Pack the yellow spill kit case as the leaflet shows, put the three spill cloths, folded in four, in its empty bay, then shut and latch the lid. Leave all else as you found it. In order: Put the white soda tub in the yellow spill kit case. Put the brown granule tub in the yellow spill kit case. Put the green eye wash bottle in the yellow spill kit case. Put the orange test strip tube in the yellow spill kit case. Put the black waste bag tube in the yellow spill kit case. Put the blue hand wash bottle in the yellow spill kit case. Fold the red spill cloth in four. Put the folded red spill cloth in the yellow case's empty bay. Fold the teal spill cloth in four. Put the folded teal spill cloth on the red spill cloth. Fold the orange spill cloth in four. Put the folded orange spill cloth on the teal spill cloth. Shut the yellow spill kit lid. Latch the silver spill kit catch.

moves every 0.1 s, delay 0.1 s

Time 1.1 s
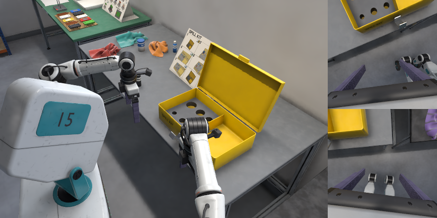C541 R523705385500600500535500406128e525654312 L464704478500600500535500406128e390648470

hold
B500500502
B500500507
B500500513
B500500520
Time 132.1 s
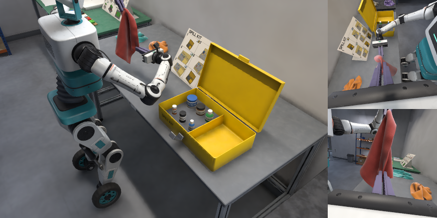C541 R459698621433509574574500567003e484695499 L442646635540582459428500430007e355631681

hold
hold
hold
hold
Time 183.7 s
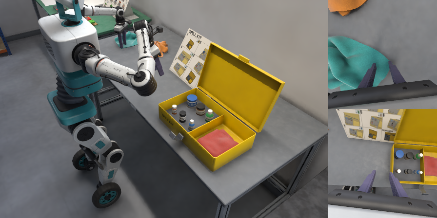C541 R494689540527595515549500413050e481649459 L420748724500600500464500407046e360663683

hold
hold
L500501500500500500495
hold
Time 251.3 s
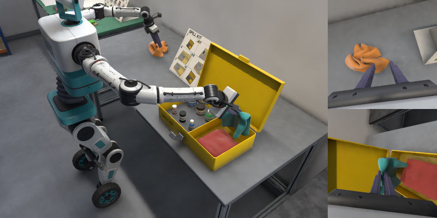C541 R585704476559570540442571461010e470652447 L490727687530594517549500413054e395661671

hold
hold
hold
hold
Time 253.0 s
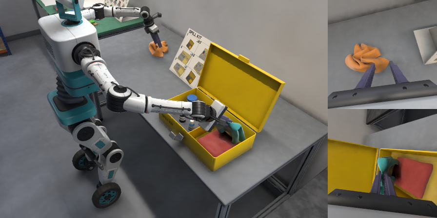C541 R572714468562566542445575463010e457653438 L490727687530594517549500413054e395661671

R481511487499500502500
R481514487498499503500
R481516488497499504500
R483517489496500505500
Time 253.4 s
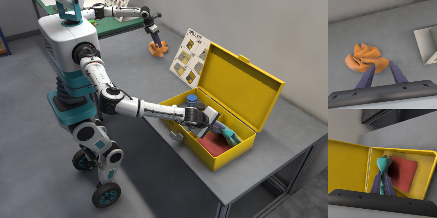C541 R564720462559570541443572461010e451653435 L490727687530594517549500413054e395661671

R488514492497500505500
R492509494498500504500
R496505497
R498502499499500501500
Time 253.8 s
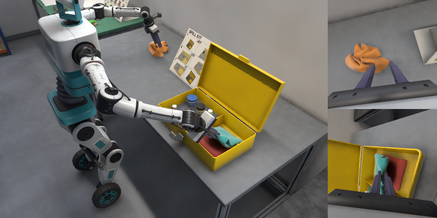C541 R560724459556574538439567458010e451652435 L490727687530594517549500413054e395661671

hold
hold
R498505498498500503500
R495511496496500505500
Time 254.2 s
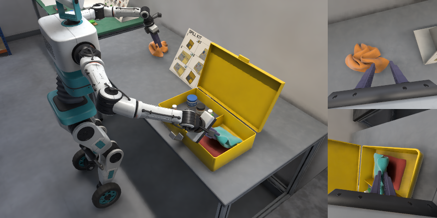C541 R560725459555575538438567458010e451652435 L490727687530594517549500413054e395661671

R494515496495500507500
R495517497495500508500
R497514498496500507500
R498508499497500504500
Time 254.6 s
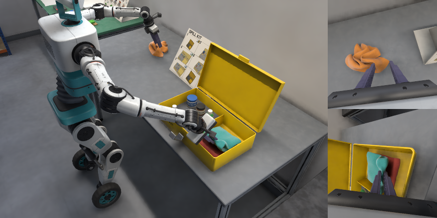C541 R557732458546583532432556453010e455652437 L490727687530594517549500413054e395661671

R499503499498501502500
hold
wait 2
R500500500500500501510
R499499500499500501520
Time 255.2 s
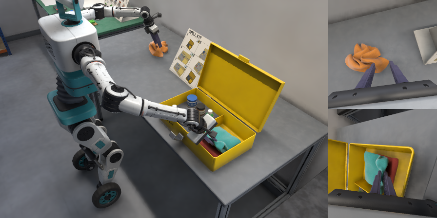C541 R557733458545584530430554453010e456652437 L490727687530594517549500413054e395661671

R498496499498500502500
R496493497497500504500
R494487496497500506500
R491481495496500507500
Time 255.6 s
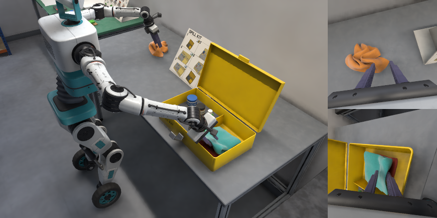C541 R556730457541587528428550451030e456651437 L490727687530594517549500413054e395661671

R489472494494500509500
R488466496492499511500
R487464503491498512500
R486465511491497512500
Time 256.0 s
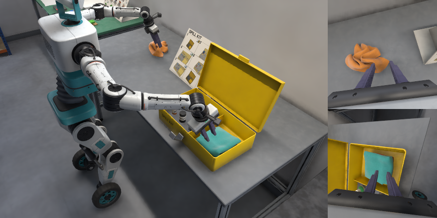C541 R552719455530593520423537447030e456651438 L490727687530594517549500413054e395661671

R483469522490494511500
R481473531489491509500
R481475535489490509500
R482476535490491509500
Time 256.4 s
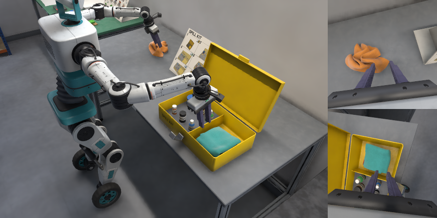C541 R544706463515599507424516437030e462651441 L490727687530594517549500413054e395661671

R486482528493493507500
R490488518496495505500
R495495508498497503500
R499499503
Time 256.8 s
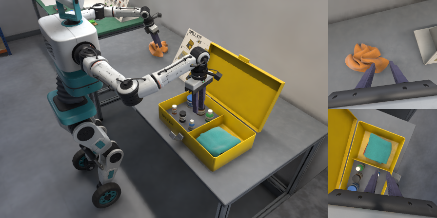C541 R538697474505600497430501429030e469651447 L490727687530594517549500413054e395661671

hold
hold
hold
R500500501
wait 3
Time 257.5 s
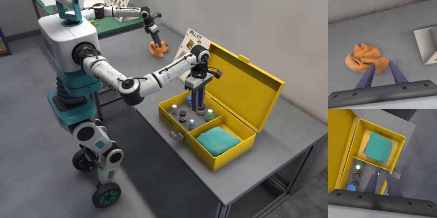C541 R538697475504600496431500428030e470651447 L490727687530594517549500413054e395661671

R494499509500496499500 L501503501500500500497
R488498518499492498504 L502506502
R483496526498488498500 L503510502500499500500
R480494531499485498506 L504512502500499500497
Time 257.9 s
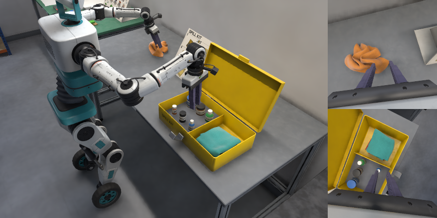C541 R533696482507600495439500420030e469651446 L491730688530594517549500413051e396662670

R478494534499483498500 L504513502500499500500
R477494535499483498504 L503513503
R477494535499483498500 L503512503
R478494534499483498500 L503511502
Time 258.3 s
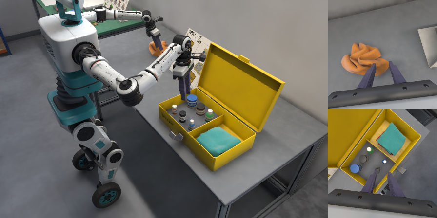C541 R524694495511599495459501409039e469651446 L492735689530594517550500413048e398664668

R480495532499483498500 L502510502
R481496530500484498504 L502509501
R481498528501484497500e503497504 L502509501
R482498526501483497500e502496502 L502509500
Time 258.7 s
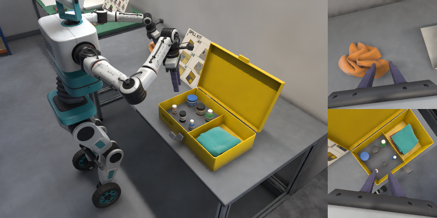C541 R515692509516599498483500401043e471651448 L493739689530594517550500413048e399666666

R482498525501483497500e503497503 L501509501e502502498
R482499526501483497503 L501509501e502505498
R483498527501484496500 L501508501
R482498526501484497500 L501507500
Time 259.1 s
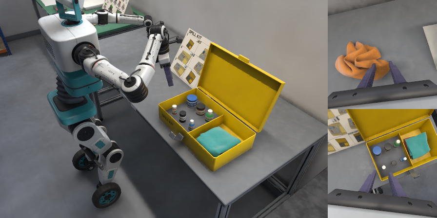C541 R507691521522597503509501400046e473650450 L494743690530594517550500413048e401668665

R482498526501483497500 L501506500
R482498527500483497503 L501505500
R481498527500484497500 L500505501
R482498525501484497500 L500504501
